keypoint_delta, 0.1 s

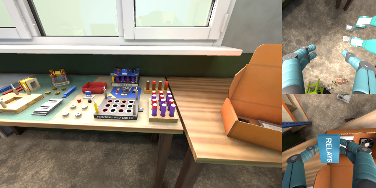R 502 191 173, 3 100 -2, -90 4 43, 51, tips 0 -34 145, 12 34 146, -12 33 147. L -248 167 10, 4 99 12, 79 4 -61, 67, tips 0 43 145, 12 -42 146, -12 -41 146. Base. Head -46 30. Camera 309, 0 50 87, 100 0 0

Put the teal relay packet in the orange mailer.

R463505531488500505517500495t500508499i500494499m500494499 L500500500504501497497501502t500500500i500500500m500500500 B500500500
